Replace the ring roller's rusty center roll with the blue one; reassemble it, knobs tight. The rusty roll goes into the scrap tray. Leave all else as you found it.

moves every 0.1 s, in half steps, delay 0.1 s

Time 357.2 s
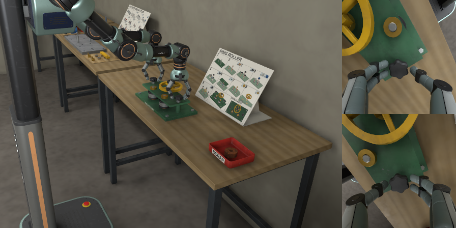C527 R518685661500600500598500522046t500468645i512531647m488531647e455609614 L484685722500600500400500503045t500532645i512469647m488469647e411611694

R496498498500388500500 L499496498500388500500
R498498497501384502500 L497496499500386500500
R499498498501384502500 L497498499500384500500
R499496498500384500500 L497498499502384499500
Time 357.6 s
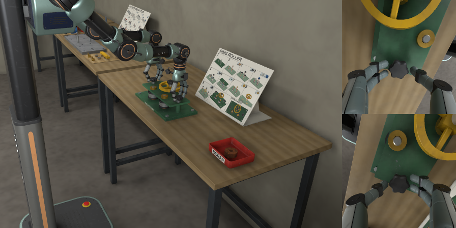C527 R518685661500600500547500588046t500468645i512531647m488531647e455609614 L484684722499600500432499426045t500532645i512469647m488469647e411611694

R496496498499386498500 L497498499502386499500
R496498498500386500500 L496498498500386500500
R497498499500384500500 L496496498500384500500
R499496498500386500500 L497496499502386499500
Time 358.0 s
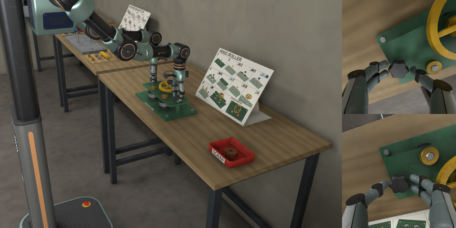C527 R518685661500600500453500588046t500468645i512531647m488531647e455609614 L484684722499600500523500403045t500532645i512469647m488469647e411611694

R497498499500384500500 L497498499502384499500
R496498498500386500500 L497498499500386500500
R496496498500414500500 L497498499500414500500
R497496499500458500500 L497498499500458500500
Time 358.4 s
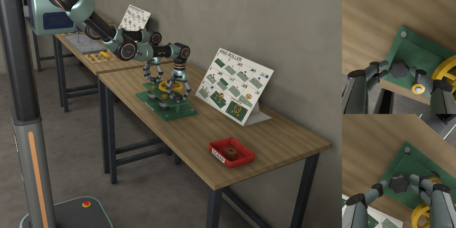C527 R518685661500600500406500534046t500468645i512531647m488531647e455609614 L484684722499600500583500444045t500532645i512469647m488469647e411611694

R497496499500488500500 L496498498500488500500
hold
hold
Rt500505500i500495500m500494500 Lt500495500i500505500m500505500
hold
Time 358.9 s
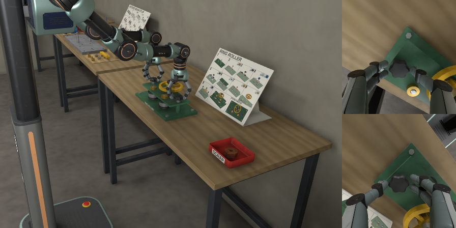C527 R518685661500600500403500523045t500468645i512531647m488531647e455609614 L484685722499600500588501453045t500532645i512469647m488470647e411611694

Rt500505500i500495500m500494500 Lt500495500i500505500m500505500
Rt500505500i500495500m500494500 Lt500495500i500505500m500505500
Rt500502500i500495500m500494500 Lt500495500i500505500m500505500
Rt500499500i500495500m500499500 Lt500501500i500501500m500501500
Rt500506499i500496499m500495499 Lt500491497i500507498m500506498
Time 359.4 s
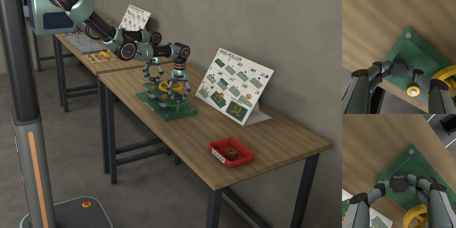C527 R518685661500600500403500523034t500473646i512524647m488524647e455609614 L484684722499600500588501453034t500526646i512475647m488476647e411611694

Rt500516495i500490497m500489496 Lt500481493i500514495m500513495
Rt500525490i500484494m500482493 Lt500474490i500519493m500518494
Rt500526489i500482493m500480492
R497498499500524500500i500481493m500480493 L497496499502526499500i500519493m500518494
R497498499500568500500 L497496499500570500500
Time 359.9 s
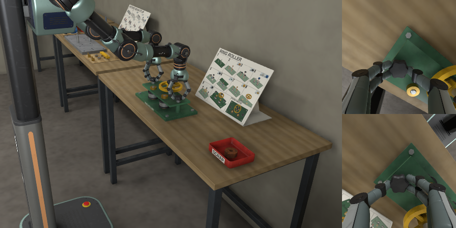C527 R518685661500600500403500523030t500476645i512523646m488523647e455609614 L484685722499600500588501453030t500524645i512477646m488477646e411611694

R496496498501600497500 L497496499500598500500
R496496498499608498500 L497496499499606498500
R497498499500612500500 L499496498499612498500
R499498498500608500500 L499496498500610500500
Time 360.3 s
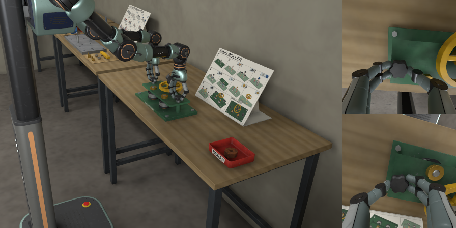C527 R518685661500600500437500578030t500476645i512523646m488523647e454609614 L484685722500600500541500409030t500524645i512477646m488477646e410611693

R496496498500610500500 L499496498500610500500
R496496498500608500500 L499496498500608500500
R496498498500612500500 L498496497500612500500
R496498498499610498500 L498496497500610500500
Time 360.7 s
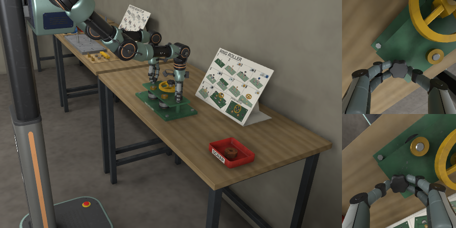C527 R518685661500600500515500599030t500476645i512523646m488523647e455609614 L484685722499600500460500408030t500524645i512477646m488477646e411611693

R496496498499608498500 L498496497498608501500
R496496498500608500500 L498496497498610501500
R496498498502610499500 L498496497500610500500
R496498498502610499500 L497496495500610500500
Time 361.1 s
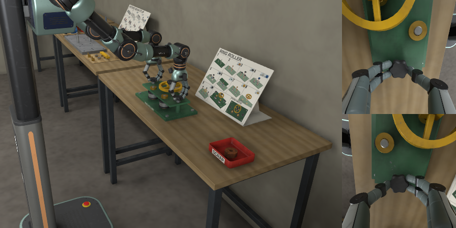C527 R518685661500600500583500556030t500476645i512523646m488523647e455609614 L484685722499600500405499468030t500524645i512477646m488477646e411611694

R496496498500608500500 L497496495498610501500
R496496498500610500500 L495496496498610501500
R496498498500602500500 L495496496500602500500
R496496498500592500500 L495496496500592500500
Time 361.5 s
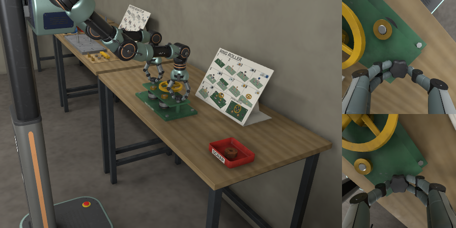C527 R518685661500600500597500476030t500476645i512523646m488523647e455609614 L484685722500600500413500549030t500524645i512477646m488477646e411611694

R496496498500578500500 L495496496500578500500
R496496498502566499500 L495496496500566500500
R496496498502554499500 L495496496501554502500
R496496498500544500500 L495496496501544502500
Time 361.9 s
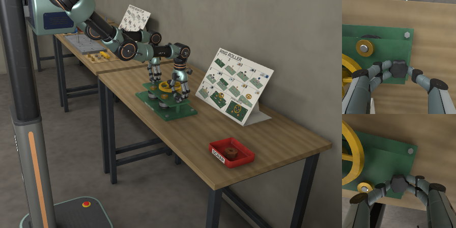C527 R518685661500600500566500425030t500476645i512523646m488523647e455609614 L484685722500600500456500590030t500524645i512477646m488477646e410611693

R496496498500534500500 L496496498500534500500
R497496499500528500500 L495496499500528500500
R499496498500518500500 L495496499500518500500
R502496499502508499500
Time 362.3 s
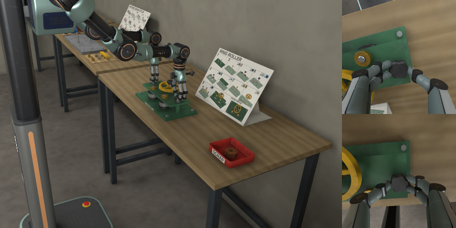C527 R517685661500600499542500409028t500477645i512523646m488521646e455609614 L484685722500600500483500599029t500524645i512478646m488478646e410611693

hold
L499496498500502500500
R502496499
hold
hold
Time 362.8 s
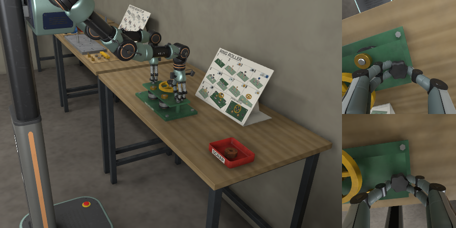C527 R517685661500600500541500409028t500477645i512523646m488521646e455609614 L484685722500600500484500599029t500524645i512478646m488478646e411611694

hold
L501496497
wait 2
Rt500512496i500490497m500491497 L501494497500502500500t500488496i500509498m500509498
Rt500499500i500499500m500499500 Lt500501500i500501500m500501500
Rt500499500i500501500m500501500 Lt500501500i500499500m500499500
Rt500498500i500503500m500502500 Lt500502500i500497500m500497500
Rt500497500i500504500m500503500 Lt500502500i500496500m500496500
Rt500492500i500508500m500510500 Lt500507500i500491500m500492500
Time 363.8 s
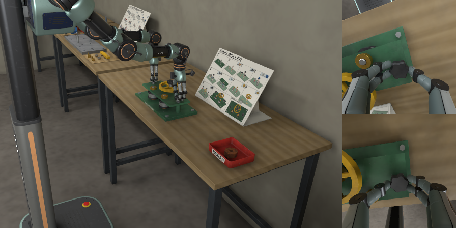C527 R517685661500600500541500409033t500474645i512525646m488523647e455609614 L484685722500600500485500599034t500527646i512476646m488476646e411611694

Rt500484500i500515500m500520499 Lt500517499i500484500m500485500
Rt500487500m500519499 Lt500513500
Rm500510500 Lm500491500
Rm500502500 Li500497500
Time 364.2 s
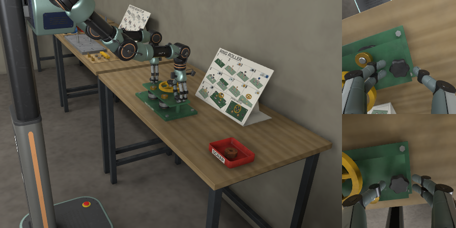C527 R518685661500600500540500409061t500461645i512537647m488539646e455609614 L485684722500600500485500599060t500541645i512462647m488463646e411611694

hold
hold
R496488498 L497490499
R496472498 L497474499
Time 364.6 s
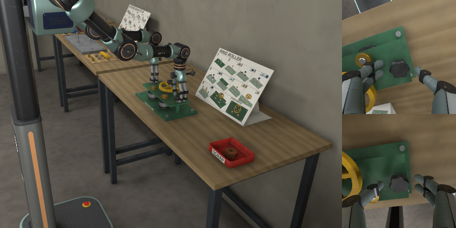C527 R518685661500600500540500409066t500458645i512540646m488542646e454610614 L484684722500600500485500599065t500542646i512459646m488460646e411611693

R496464498 L496464498
R497464499 L496464498
R496462489 L488460502
R493456472 L474454510
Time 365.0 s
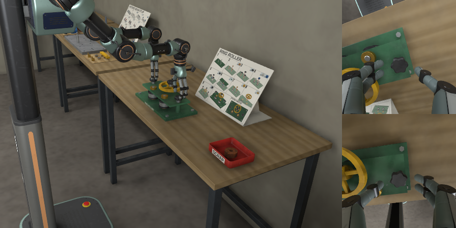C527 R518679661500600500540500409066t500458645i512540646m488542646e453611614 L484678722500600500485500599065t500542646i512459646m488460646e410612692

R489460449 L452460521
R486472427 L432472530
R484482419 L424482532
R485486426 L432486530
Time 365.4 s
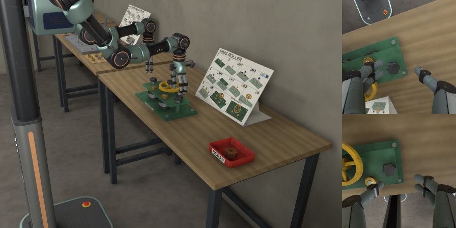C527 R516671650500600501540500409066t500458645i512540646m488542646e448617608 L475670726500600500485500599065t500542646i512459646m488460646e402618692

R491490440 L447490524
R494494462 L465494515
R496496477 L480498509
R498498488 L490498506
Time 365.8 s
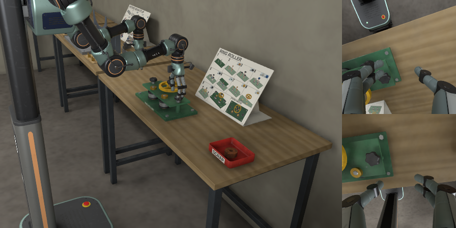C527 R514669637500600501541500409066t500458645i512540646m488542646e445622599 L463668731500600500485500599065t500542646i512459646m488460646e393623695

hold
hold
hold
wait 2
L497500499
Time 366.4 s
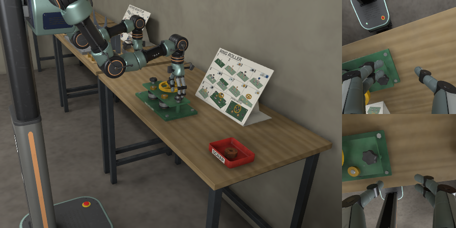C527 R514669636500600500541500409066t500458645i512540646m488542646e445623598 L462668732500600500485500599065t500542646i512459646m488460646e392623696

hold
hold
hold
hold
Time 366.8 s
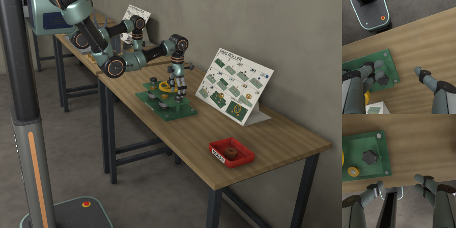C527 R514669636500600500541500409066t500458645i512540646m488542646e445623598 L462669732500600500485500599065t500542646i512459646m488460646e392623696

hold
hold
hold
hold
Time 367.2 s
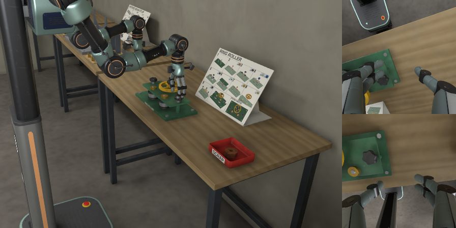C527 R514669636500600500541500409066t500458645i512540646m488542646e445623598 L462669732500600500485500599065t500542646i512459646m488460646e392623696

hold
hold
hold
hold
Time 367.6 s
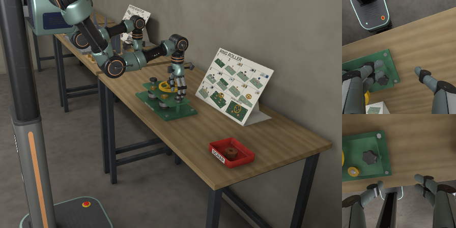C527 R514669636500600500541500409066t500458645i512540646m488542646e445623598 L462669732500600500485500599065t500542646i512459646m488460646e392623696

done
